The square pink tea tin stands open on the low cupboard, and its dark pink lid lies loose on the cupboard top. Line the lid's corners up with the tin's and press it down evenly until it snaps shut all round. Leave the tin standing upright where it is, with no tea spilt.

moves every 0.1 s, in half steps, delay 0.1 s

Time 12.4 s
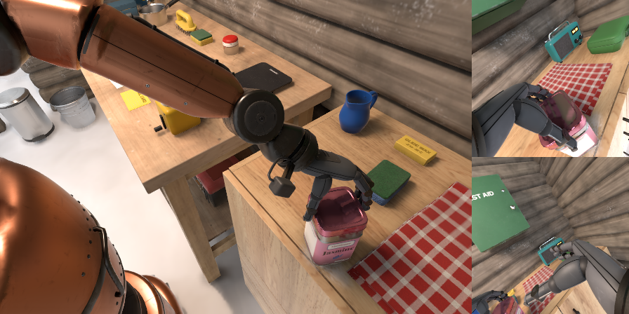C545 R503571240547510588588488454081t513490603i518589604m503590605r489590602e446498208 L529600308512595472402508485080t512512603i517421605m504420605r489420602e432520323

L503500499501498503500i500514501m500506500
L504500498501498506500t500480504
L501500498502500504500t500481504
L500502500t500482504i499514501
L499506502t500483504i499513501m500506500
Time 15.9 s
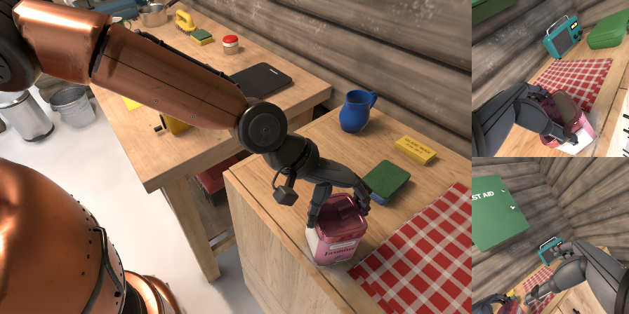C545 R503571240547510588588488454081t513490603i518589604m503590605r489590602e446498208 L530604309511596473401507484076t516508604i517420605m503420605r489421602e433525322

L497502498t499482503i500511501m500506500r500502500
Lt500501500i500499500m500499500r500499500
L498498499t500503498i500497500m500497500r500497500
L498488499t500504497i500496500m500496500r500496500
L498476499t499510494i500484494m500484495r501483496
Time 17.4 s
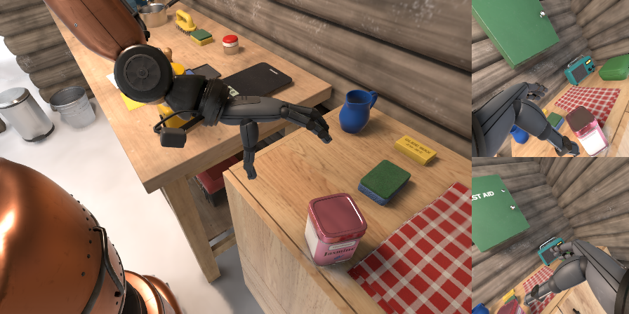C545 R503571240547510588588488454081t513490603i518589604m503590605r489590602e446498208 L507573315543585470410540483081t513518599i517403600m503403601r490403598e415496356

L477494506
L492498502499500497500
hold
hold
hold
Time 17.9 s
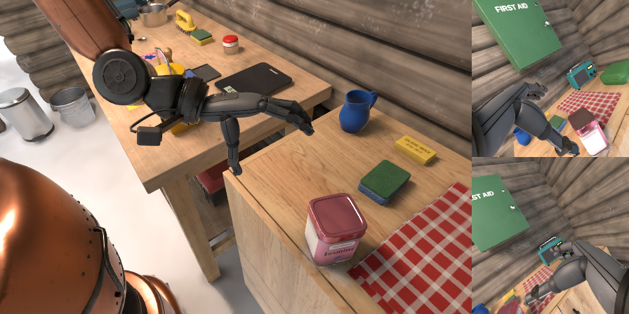C545 R503571240547510588588488454081t513490603i518589604m503590605r489590602e446498208 L503572316548582469412544483081t513518599i517403600m503403601r490403598e412495361

hold
hold
hold
hold
hold
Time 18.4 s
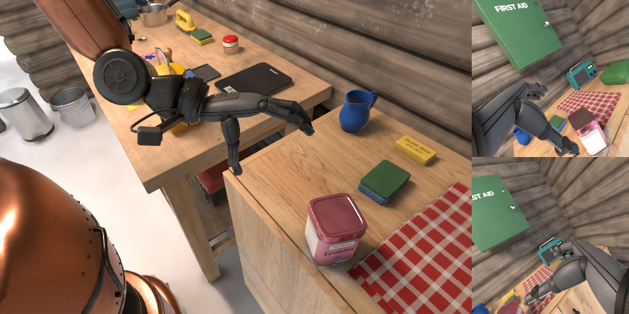C545 R503571240547510588588488454081t513490603i518589604m503590605r489590602e446498208 L503572316548582469412544483081t513518599i517403600m503403601r490403598e412495361

hold
hold
hold
hold
hold
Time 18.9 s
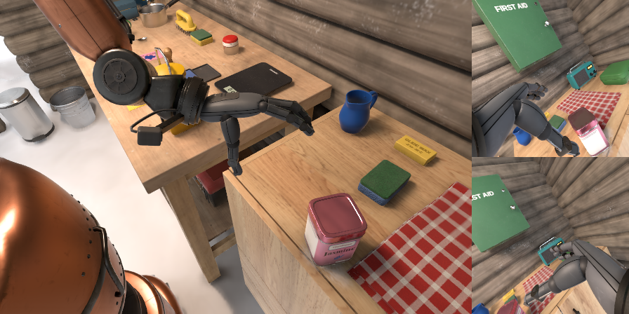C545 R503571240547510588588488454081t513490603i518589604m503590605r489590602e446498208 L503572316548582469412544483081t513518599i517403600m503403601r490403598e412495361

done
